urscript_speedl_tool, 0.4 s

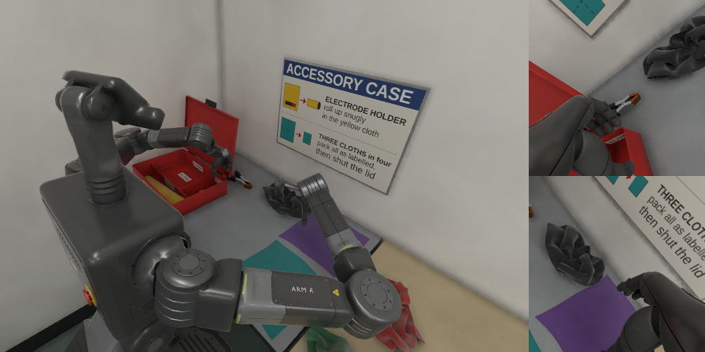R 186 589 678, 4 100 9, 37 -9 92, 96, tips 15 -12 123, 21 104 125, 4 107 125, -12 107 122, -27 101 104. L -149 579 894, -11 99 6, -57 -2 -82, 51, tips 15 -14 124, 21 -80 125, 4 -80 125, -13 -80 122, -28 -83 110. Base. Camera 1559, 3 55 83, 100 -5 0

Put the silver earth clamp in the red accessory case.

speedl(in_tool([-0.001, 0.000, 0.000, 0.00, 0.00, 0.00]), a=5) # right
rq_move(0) # right
set_thumb([0.000, 0.000, 0.000]) # right
set_index([0.000, 0.000, 0.000]) # right
set_middle([0.000, 0.000, 0.000]) # right
set_ring([0.000, 0.000, 0.000]) # right
set_little([0.000, 0.000, 0.000]) # right
speedl(in_tool([0.094, -0.085, 0.025, -0.03, -0.15, -0.13]), a=5) # left
rq_move(109) # left
set_thumb([-0.002, 0.004, 0.000]) # left
set_index([0.000, -0.004, 0.000]) # left
set_middle([0.000, -0.004, 0.000]) # left
set_ring([0.000, -0.004, 0.000]) # left
set_little([0.000, -0.004, 0.000]) # left
set_base([0.000, 0.000, 0.000])
